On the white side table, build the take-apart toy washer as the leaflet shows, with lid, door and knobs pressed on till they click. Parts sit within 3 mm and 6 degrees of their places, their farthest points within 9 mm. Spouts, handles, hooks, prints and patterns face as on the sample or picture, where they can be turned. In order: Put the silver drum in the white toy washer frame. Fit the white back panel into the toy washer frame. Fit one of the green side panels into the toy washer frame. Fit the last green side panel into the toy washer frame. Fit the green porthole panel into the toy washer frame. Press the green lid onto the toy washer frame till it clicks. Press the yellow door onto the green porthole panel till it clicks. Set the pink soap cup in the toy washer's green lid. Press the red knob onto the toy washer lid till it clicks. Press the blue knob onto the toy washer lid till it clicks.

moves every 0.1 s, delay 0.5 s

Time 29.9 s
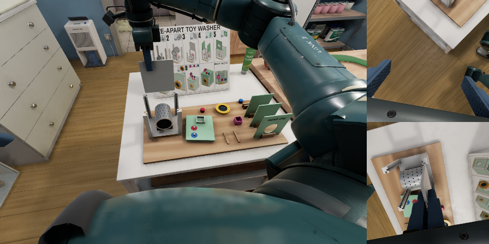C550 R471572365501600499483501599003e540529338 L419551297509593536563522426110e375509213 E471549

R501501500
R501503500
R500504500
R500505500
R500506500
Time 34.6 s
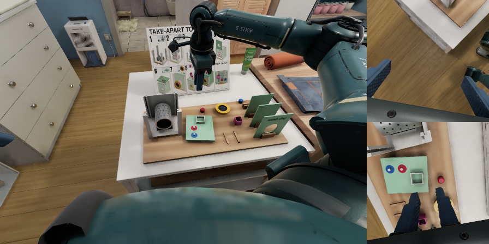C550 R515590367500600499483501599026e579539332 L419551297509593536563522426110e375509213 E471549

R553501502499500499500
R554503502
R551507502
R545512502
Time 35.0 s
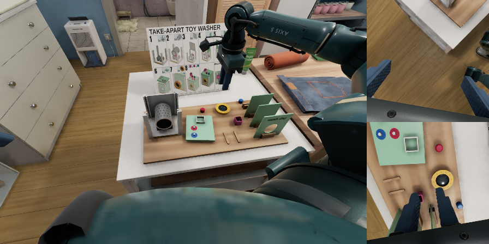C550 R541590368500600499484501599026e598540319 L419551297509593536563522426110e375509213 E471549

R533515502
R519516501
R508512500
hold
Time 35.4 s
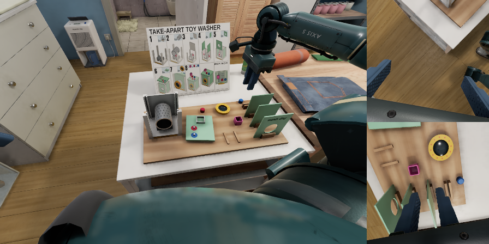C550 R563591369500600498484502599026e607540309 L419551297509593536563522426110e375509213 E471549

hold
hold
R499507500
R500515500
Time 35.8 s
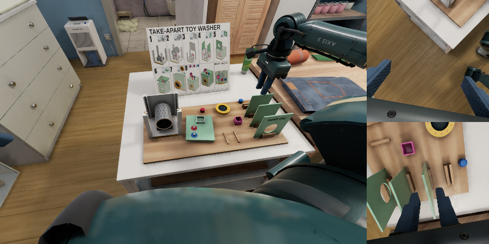C550 R573598369501600498484502599026e610540305 L419551297509593536563522426110e375509213 E471549

R500520499
R500521499
R500517499
R500511500
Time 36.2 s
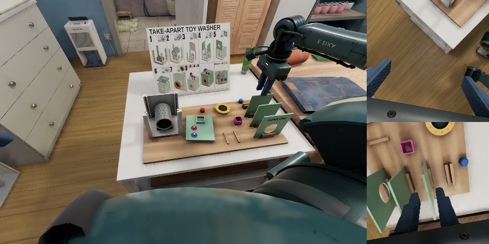C550 R573599369501600498484502599026e610540305 L419551297509593536563522426110e375509213 E471549

R500505500
hold
hold
R500500500500499500474
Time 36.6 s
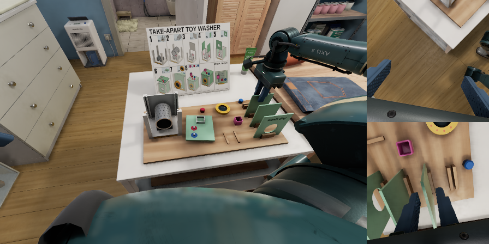C550 R573606369501600498484503599026e610541305 L419551297509593536563522426110e375509213 E471549

hold
hold
hold
hold
hold
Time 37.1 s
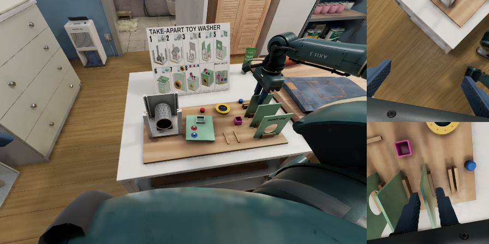C550 R573608369501600498484502599026e610541306 L419551297509593536563522426110e375509213 E471549

hold
hold
R500494501
R500488501
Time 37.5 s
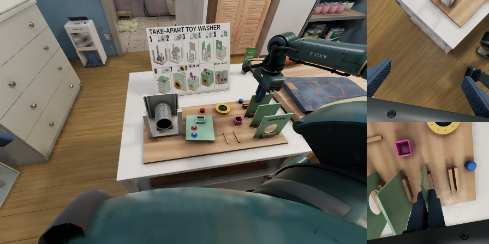C550 R573608369501600498483502599003e610541306 L419551297509593536563522426110e375509213 E471549

R500481501
R498477500500502501500
R489473499500508500500
R478471498500514500500
R465472496501520499500
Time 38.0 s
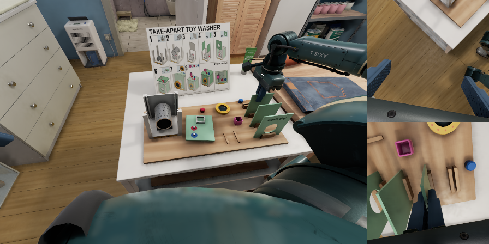C550 R573606369501600497483503599003e610541306 L419551297509593536563522426110e375509213 E471549

R456475494500525499500e487495517 Le500500500
R450479494500528500500
R449481494500528500500
R448483493500528500500
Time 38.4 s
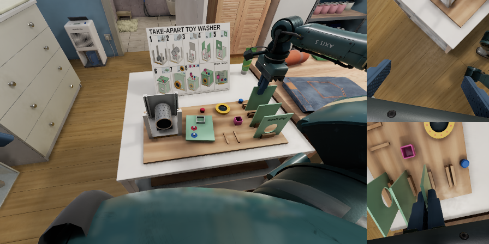C550 R568595369500600497494503600003e609540307 L419551297509593536563522426110e375509213 E471549

R448483493501528500500
R448483493501529500500
R448484493500529500500
R448483494500528500500e464489523
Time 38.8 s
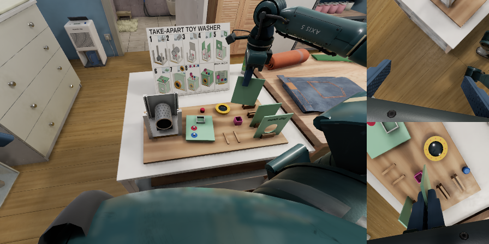C550 R548585366500600498532502595003e602538315 L419551297509593536563522426110e375509213 E471549

R448483494500528500500e462488521
R448484493501529500500e460489519
R448485493501528500500e457489517
R448486493501527500500e456489514
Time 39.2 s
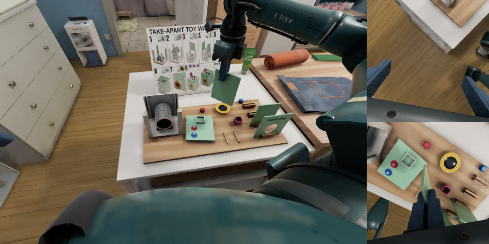C550 R526578363500600499568501573003e590536326 L419551297509593536563522426110e375509213 E471549

R447488492500525500500e454489511
R447491492500516501500
R447493493
R448498494
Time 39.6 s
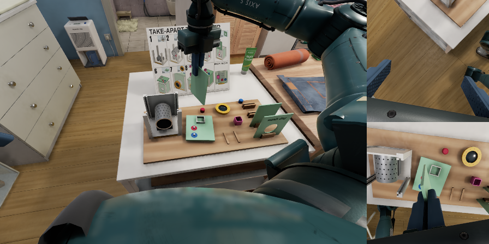C550 R504571360500600500592500540003e573531334 L419551297509593536563523426110e375509213 E471549

R451503494500500500500
R463509495
R476512496
R489511499
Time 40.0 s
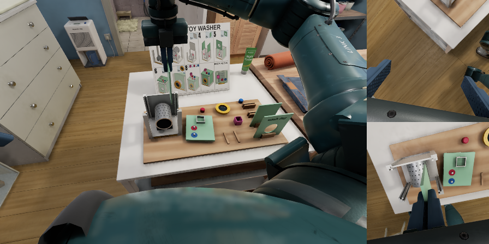C550 R481567357500600500599500517003e553527338 L419551297509593536563522426110e375509213 E471549

R497509500
R500506500
R501502500
hold
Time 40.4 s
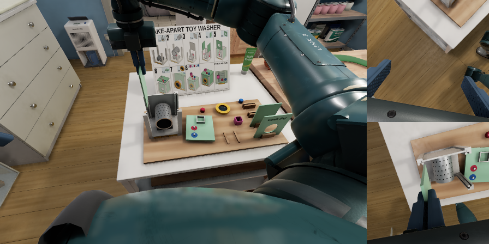C550 R465570355500600500599500517003e537527338 L419551297509593536563522426110e375509213 E471549

hold
hold
R501501500
R501503500
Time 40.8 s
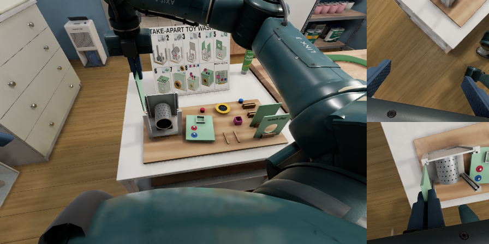C550 R464573355500600500599500517003e536529338 L419551297509593536563522426110e375509213 E471549

R500505500
R500505500
R500505500
R500505500
hold
R500501500
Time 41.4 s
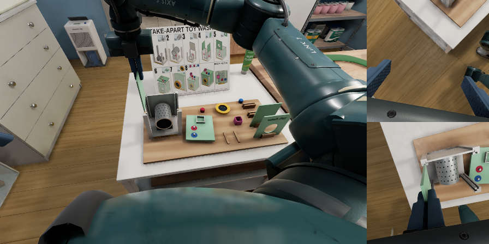C550 R464574355500600500599500517003e537529338 L419551297509593536563522426110e375509213 E471549

hold
hold
R500509500
R500519500
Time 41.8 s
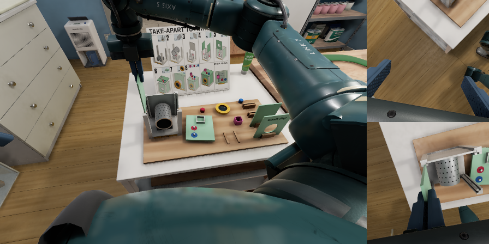C550 R464575355500600500599500517003e537530338 L419551297509593536563522426110e375509213 E471549

R500530500
R500536501
R500540500
R500540500
R500535500501500500500
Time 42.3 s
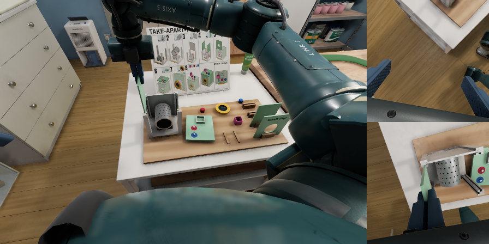C550 R464579355500600499599500517003e537532338 L419551297509593536563522426110e375509213 E471549

R500527500
R500517500
R500509500
R500503500
